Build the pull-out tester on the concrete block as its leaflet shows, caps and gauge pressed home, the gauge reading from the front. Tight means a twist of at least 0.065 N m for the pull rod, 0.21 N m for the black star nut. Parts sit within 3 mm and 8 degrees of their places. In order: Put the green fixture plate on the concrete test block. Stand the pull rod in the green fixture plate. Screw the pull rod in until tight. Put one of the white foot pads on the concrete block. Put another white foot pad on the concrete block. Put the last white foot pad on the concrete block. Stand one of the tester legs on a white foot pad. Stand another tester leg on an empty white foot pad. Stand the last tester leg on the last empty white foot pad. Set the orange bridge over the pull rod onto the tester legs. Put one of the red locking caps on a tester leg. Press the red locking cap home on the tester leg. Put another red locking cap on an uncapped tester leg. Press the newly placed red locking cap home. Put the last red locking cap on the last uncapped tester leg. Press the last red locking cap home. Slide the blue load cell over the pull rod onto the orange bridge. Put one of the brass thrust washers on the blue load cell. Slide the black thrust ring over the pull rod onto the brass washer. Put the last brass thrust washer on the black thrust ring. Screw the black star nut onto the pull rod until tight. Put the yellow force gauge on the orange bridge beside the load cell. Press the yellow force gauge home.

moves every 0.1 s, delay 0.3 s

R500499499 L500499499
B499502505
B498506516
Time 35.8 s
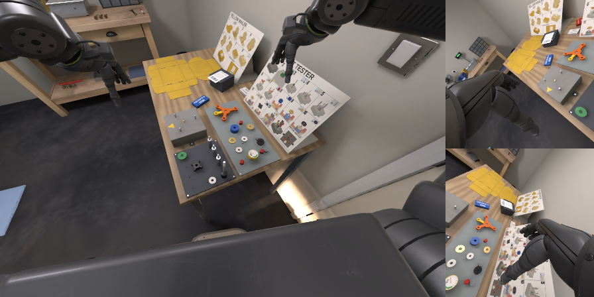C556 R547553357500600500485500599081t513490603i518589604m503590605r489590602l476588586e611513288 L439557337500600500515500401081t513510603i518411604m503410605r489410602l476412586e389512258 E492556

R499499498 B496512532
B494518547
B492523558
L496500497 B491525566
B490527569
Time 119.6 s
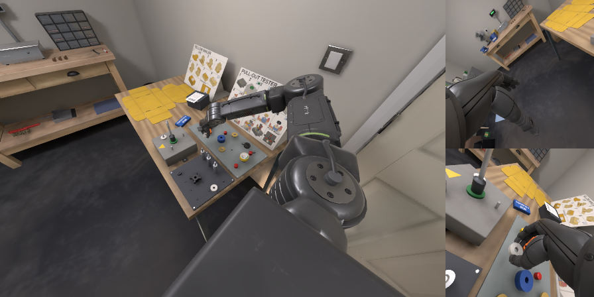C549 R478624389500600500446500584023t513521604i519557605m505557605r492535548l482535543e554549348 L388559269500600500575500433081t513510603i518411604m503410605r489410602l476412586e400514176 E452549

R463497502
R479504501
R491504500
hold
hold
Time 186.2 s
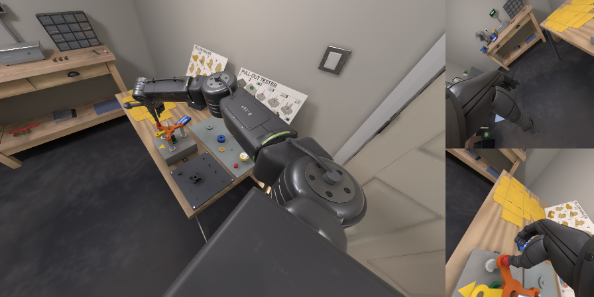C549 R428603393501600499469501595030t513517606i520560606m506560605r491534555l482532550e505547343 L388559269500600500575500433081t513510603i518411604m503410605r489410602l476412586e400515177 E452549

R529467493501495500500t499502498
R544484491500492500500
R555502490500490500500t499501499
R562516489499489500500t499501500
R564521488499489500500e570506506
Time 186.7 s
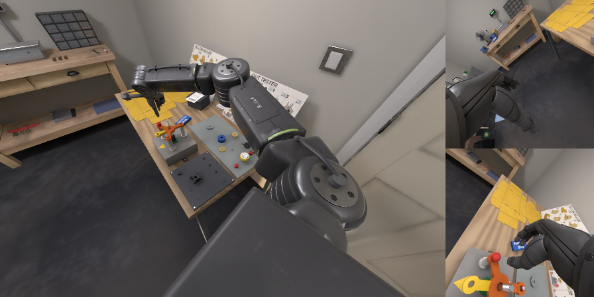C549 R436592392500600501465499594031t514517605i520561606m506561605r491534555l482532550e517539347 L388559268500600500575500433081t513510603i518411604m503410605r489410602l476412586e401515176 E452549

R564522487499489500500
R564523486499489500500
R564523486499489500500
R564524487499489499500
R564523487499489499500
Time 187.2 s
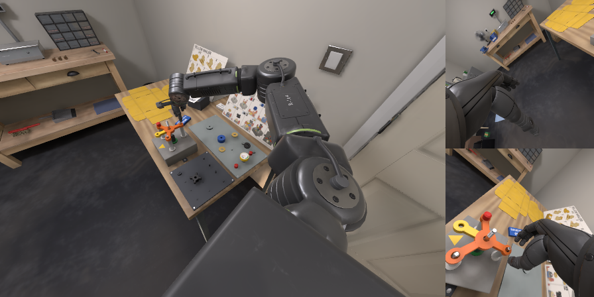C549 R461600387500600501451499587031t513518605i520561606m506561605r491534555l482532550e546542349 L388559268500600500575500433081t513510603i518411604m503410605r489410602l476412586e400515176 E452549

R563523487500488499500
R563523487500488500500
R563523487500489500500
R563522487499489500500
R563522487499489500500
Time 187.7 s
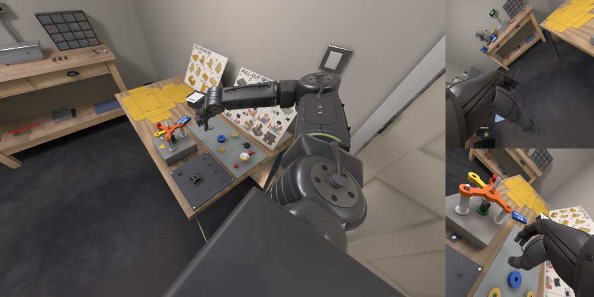C549 R488610382500600501437500577031t513518605i520561606m506561605r491534555l482532550e573548341 L388559269500600500575500433081t513510603i518411604m503410605r489410602l476412586e400515176 E452549

R562521487500489500500e543508461
R562522487500489500500e539509460
R562522487500489500500
R562522488500489499500
R560521488500489499500
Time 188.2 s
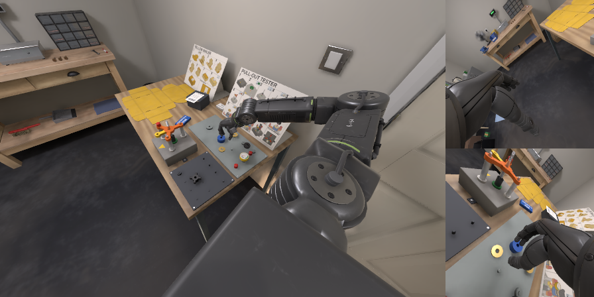C549 R514620377500600501425499566031t513518605i520561606m506561605r491534555l482532550e593552325 L388559269500600500575500433081t513510603i518411604m503410605r489410602l476412586e400515176 E452549

R555520489500490499500e519503470
R541520492500493500500e512504480
R525519495500496500500
R512514497
R505507498500499499500
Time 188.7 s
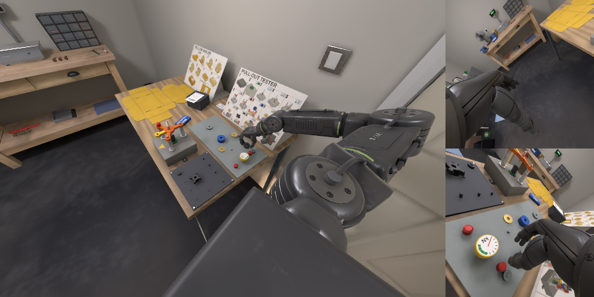C549 R538629373500600500416500555031t513518605i520561606m506561605r491534555l482532550e603554312 L388559269500600500575500433081t513510603i518411604m503410605r489410602l476412586e400515177 E452549

hold
hold
hold
hold
hold
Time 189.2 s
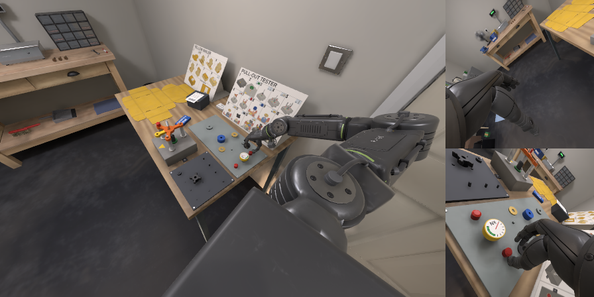C549 R541632372500600500415500553031t513518605i520561606m506561605r491534555l482532550e604554311 L388559269500600500575500433081t513510603i518411604m503410605r489410602l476412586e400515177 E452549

hold
R498499499
hold
hold
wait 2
R500506499500500501500
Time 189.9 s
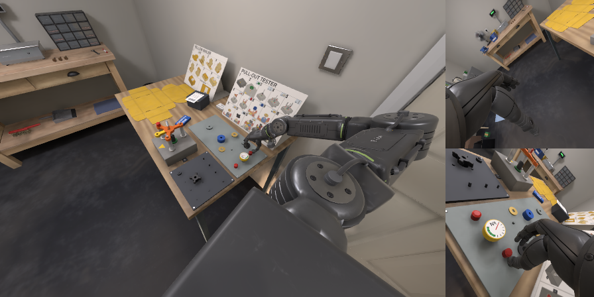C549 R541632372501600500415500553031t513518605i520561606m506561605r491534555l482532550e603554311 L388559269500600500575500433081t513510603i518411604m503410605r489410602l476412586e400515177 E452549

R500513499
R500518499
R500518499t500503500i500496500m500498500
R500515499t500505500i500494500m500496500
R500511499t500505500i500494500m500496500
Rt500505500i500494500m500496500
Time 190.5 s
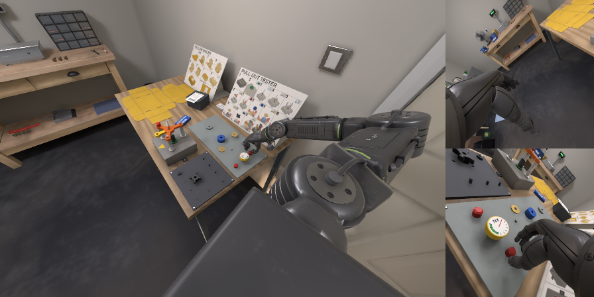C549 R540638372500600500415500553029t513518605i520560606m506560605r491534555l482532550e602554314 L388559269500600500575500433081t513510603i518411604m503410605r489410602l476412586e400515177 E452549

R500503499t500505500i500494500m500495500
Rt500504500i500494500
Ri500497500m500495501
Rt500500499i499499499m500495500
Rt500502500i499497499m500499500
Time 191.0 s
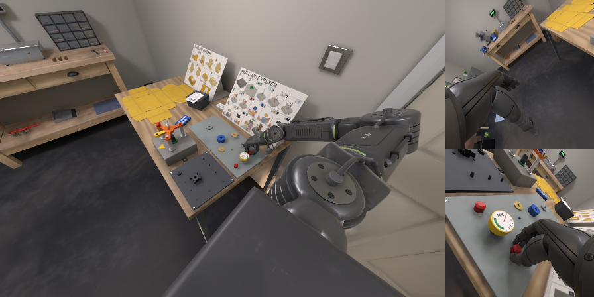C549 R540641372500600500415500553015t513525605i521551606m506553605r491534555l482532550e601555315 L388559269500600500575500433081t513510603i518411604m503410605r489410602l476412586e400515177 E452549

Rt500508498i499494498m500499498
Rt501512497i499493498m499498498r500500498l501500498
hold
Rm500496499r500500497
R500494499l501500498
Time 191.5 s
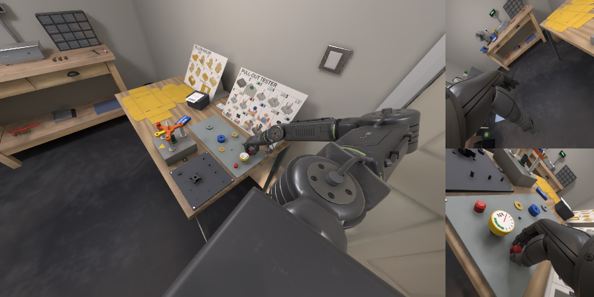C549 R540641372500600500415500553013t512525605i520550606m505552605r491534555l482532550e601555315 L388559269500600500575500433081t513510603i518411604m503410605r489410602l476412586e400515177 E452549

R500487499r500500498
R494478500t502511497i499493498r500500498l500500498
R481471503r500500498l500500498
R465469506m499495498r500500498
R450470510i498493498r500500498l500501498
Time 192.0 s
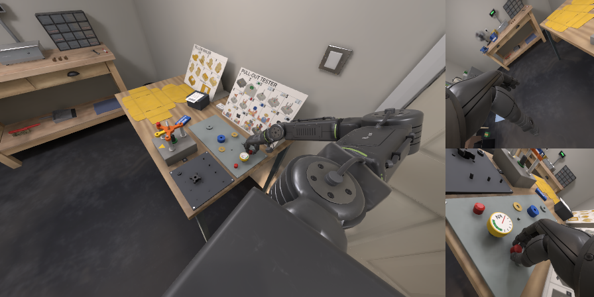C549 R540638372500600500415500553012t512526604i521550606m506552605r492533552l483532546e602554314 L388559269500600500575500433081t513510603i518411604m503410605r489410602l476412586e400515177 E452549

R440472513t502512497r500501498
R435472514
R435472513r500501499l500501499
R435472513
R435473513t501512496i498492497r500501499
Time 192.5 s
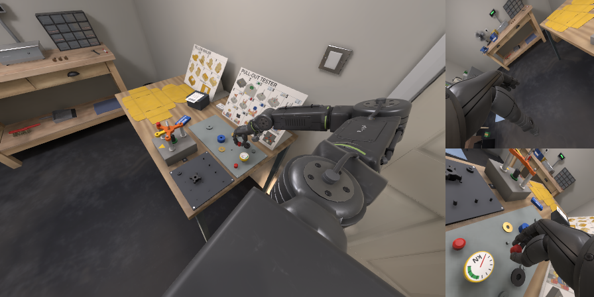C549 R520626377500600500415500553012t513526605i521550606m505551605r492534549l482533544e594552324 L388559269500600500575500433081t513510603i518411604m503410605r489410602l476412586e400515177 E452549

R434473513l500501499
R434473513t501513496e450492534
R434473514r500501499e448490530
R435472514e443488526
R435473513e441488523
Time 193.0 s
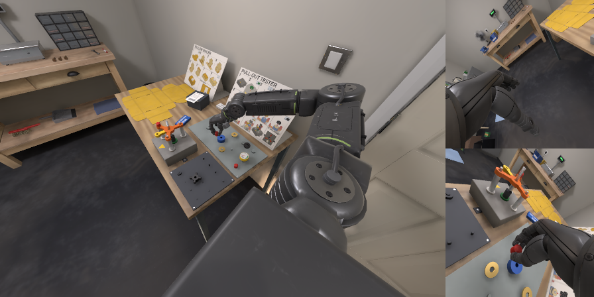C549 R492615383500600500415500553012t512526604i520549606m505551605r492535548l482535543e576550339 L388559269500600500575500433081t513510603i518411604m503410605r489410602l476412586e400515176 E452549

R436473513e441487518
R438474512
R448480511
R462492507
R478501504
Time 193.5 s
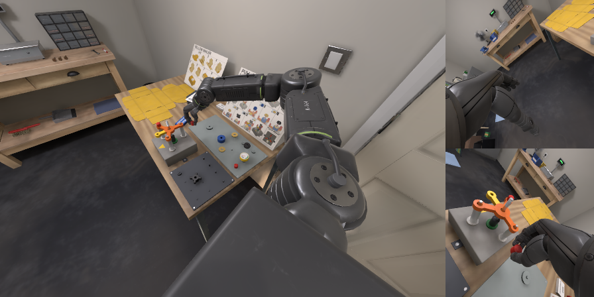C549 R465603389500600500415500553012t512526604i520549606m505551605r492536547l482535542e552545348 L388559268500600500575500433081t513510603i518411604m503410605r489410602l476412586e400515176 E452549

hold
hold
R500500500
hold
hold
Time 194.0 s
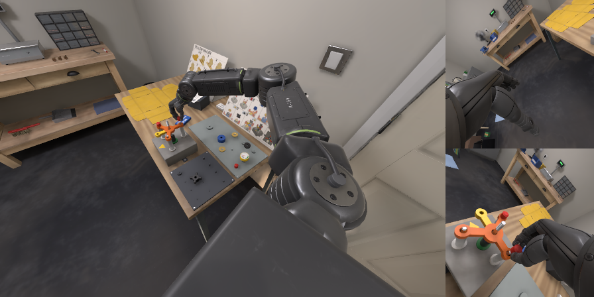C549 R454602391500600500415500553012t512526604i520549606m505551605r492536547l482535542e542544350 L388559268500600500575500433081t513510603i518411604m503410605r489410602l476412586e400515176 E452549

R501503499500500502500
R502507499499500504500
R502509499499500504500
R501509499
R500509499
R500509498500500501500t501510497i499494498m500496498
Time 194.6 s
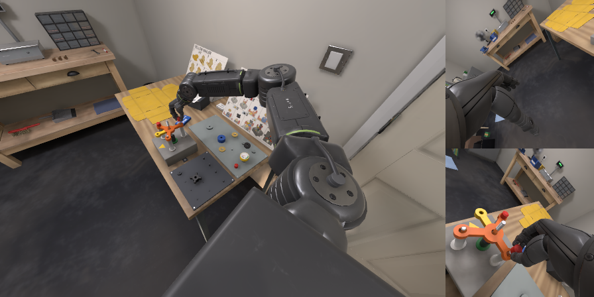C549 R454604391497600500415498553012t512526604i520549606m505551605r492536547l482535542e543546350 L388559268500600500575500433081t513510603i518411604m503410605r489410602l476412586e400515176 E452549

Rt500503499i500498499m500499499
Rt500499500i500501500m500501500
Rt500499500i500501500m500501500
Rt500498500i499502500m500502500
Rt500498500i500502500m500503500
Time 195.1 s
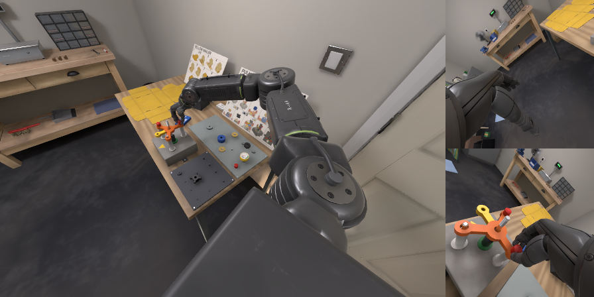C549 R454607391495600499415497553013t512525604i521550606m505552605r492536547l482535542e543547350 L388559268500600500575500433081t513510603i518411604m503410605r489410602l476412586e400515176 E452549

Rt500495500i500507500m500506500r500499501l500500501
Rt501495500i500509500r500498503l501498502
Rt501497500i500506499m500504500r500499505l500499503
Rr500499504l501498503
Rl500499504
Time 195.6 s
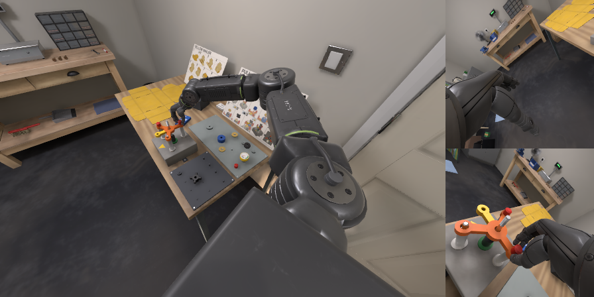C549 R454607391495600499415496553023t512521605i520555606m505557605r492535548l482535543e543547350 L388559268500600500575500433081t513510603i518411604m503410605r489410602l476412586e400515176 E452549

Rr500500502
Rr500500502l500500503
hold
Rr500500502
Rl500500501
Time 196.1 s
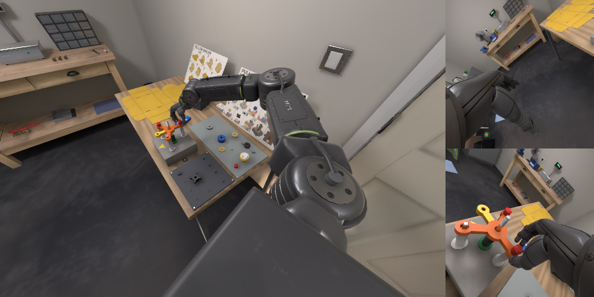C549 R454607391495600499415496553028t512519605i520559605m505560605r492534553l482533548e543547350 L388559268500600500575500433081t513510603i518411604m503410605r489410602l476412586e400515176 E452549

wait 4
R501499499
hold
hold
R500489499501500497500
R498481500501500495500
R492480504
R487488507
R488496508
R492502505
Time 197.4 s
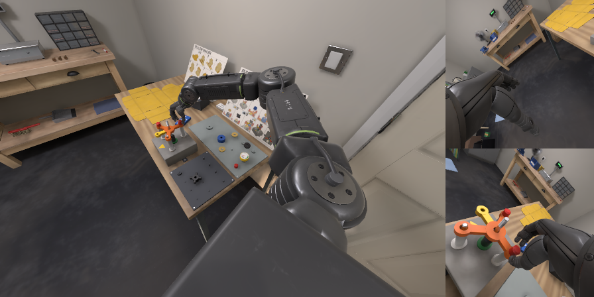C549 R454604392499600500415499553028t512519605i520559605m505560605r492534555l482533550e541545350 L388559268500600500575500433081t513510603i518411604m503410605r489410602l476412586e400515176 E452549

R497505502
R500506500
R501508499
R501513499
R500517500e494505500
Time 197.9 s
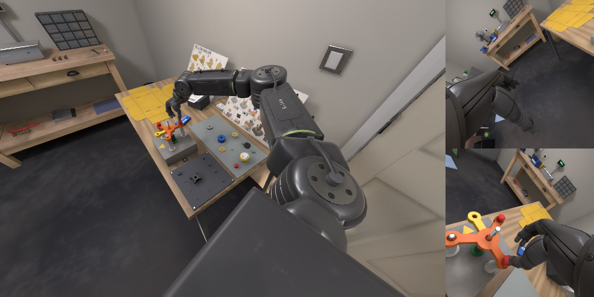C549 R450603394500600500415500553028t512519605i520559605m505560605r492534555l482533550e537546350 L388559268500600500575500433081t513510603i518411604m503410605r489410602l476412586e400515176 E452549

R500521501e495506500
R501521501e497505500
Rt502499501
hold
Rt504498502
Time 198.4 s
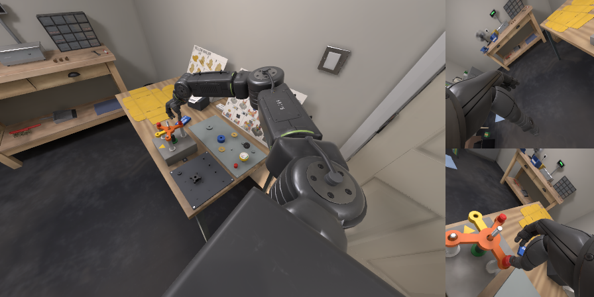C548 R449604395500600500415500553028t511520603i520559605m505560605r492534555l482533550e534547352 L388559269500600500575500433081t513510603i518411604m503410605r489410602l476412586e399515178 E452549

Rt505498502
hold
R501516503t506497503
R501509503
R501502503t506496503
R501497502t506496502
R503490500t505495501i500502500m501502500
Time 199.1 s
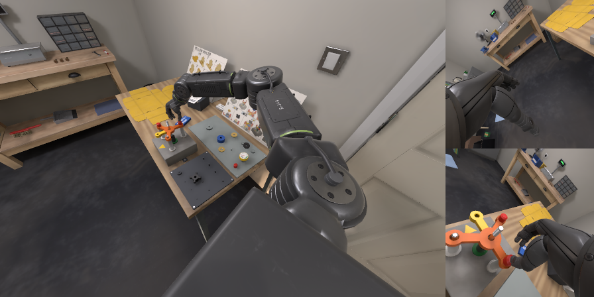C548 R449604395501600499415501553027t511520604i520559605m505560605r492534555l482533550e534546352 L388559269500600500575500433081t513510603i518411604m503410605r489410602l476412586e399515178 E452549

R506481496
R517480489501497501500t500499499
R532490480501493501500t497501499
R544505473500490500500t496502499
R551516470500489500500e554505491
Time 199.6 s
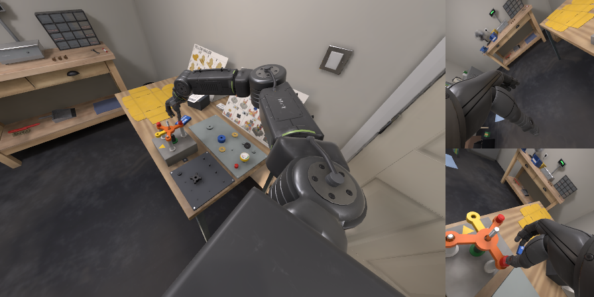C549 R451600394500600500415500553034t517515606i520561605m506561605r492534555l482533550e539544350 L388559268500600500575500433081t513510603i518411604m503410605r489410602l476412586e401515176 E452549

R553522468499489500500
R554523467499488500500
R555523466499488500500
R555523466500488500500
R555523467500489499500
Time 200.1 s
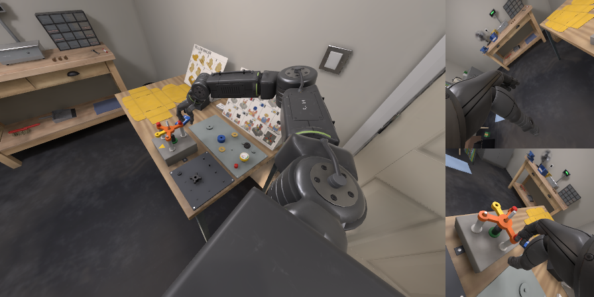C549 R469604383499600501409499541032t513517605i520561605m506562605r492534555l482533550e561546346 L388559268500600500575500433081t513510603i518411604m503410605r489410602l476412586e400515176 E452549

R554523467499489499500
R554524467499488499500
R554524467499488500500
R555524467499488500500
R555523467499489500500e536504463
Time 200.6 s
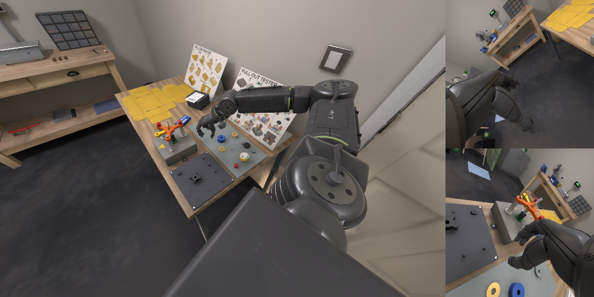C549 R492613370500600501403499525032t513517605i520561605m506562605r492534555l482533550e583550335 L388559269500600500575500433081t513510603i518411604m503410605r489410602l476412586e400515176 E452549

R551524469500489500500e532503465
R545527472500490500500e523505471
R534528479500492499500
R521527487
R510521493
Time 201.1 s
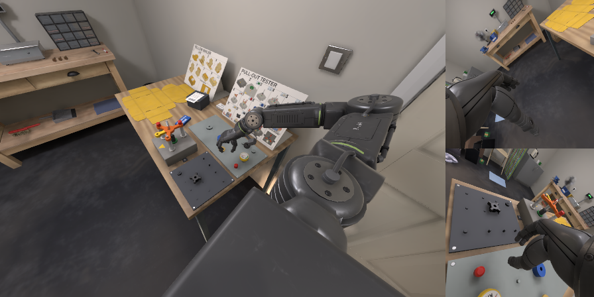C549 R514624357499600501400499508032t513517605i520561605m506562605r492534555l482533550e597552320 L388559269500600500575500433081t513510603i518411604m503410605r489410602l476412586e400515177 E452549

R504513497
hold
hold
hold
hold
